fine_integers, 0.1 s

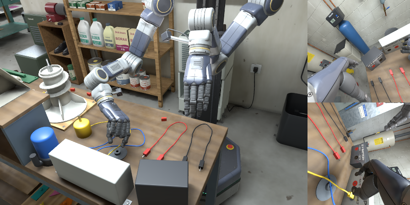R 587 -275 94, 56 -5 -83, 30 94 14, 24, tips 16 20 124, 15 75 125, 6 43 72, -10 41 63, -22 40 57. L 532 -27 251, 0 0 -100, -100 0 0, 96, tips 15 12 123, 21 -106 124, 4 -106 125, -13 -107 122, -28 -104 102. Base. Camera 1137 28 675, -79 -23 -57, -23 97 -7
58690,-27549,9439,4447,25125,646,2432,1567,1971,12422,1527,7460,12522,634,4346,7198,-962,4090,6281,-2174,3971,5674,53165,-2676,25103,22208,-22217,-67,9600,1505,1199,12309,2110,-10567,12423,401,-10620,12530,-1254,-10689,12155,-2814,-10438,10222,0,0,0

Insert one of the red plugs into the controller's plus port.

55726,-23805,9560,4672,25059,-184,2437,1583,1957,12426,1531,7471,12520,634,4347,7358,-966,4151,6394,-2158,4038,5750,53185,-2652,25109,22212,-22215,-68,9600,1505,1198,12309,2110,-10567,12423,401,-10620,12530,-1254,-10689,12155,-2814,-10438,10222,0,0,0
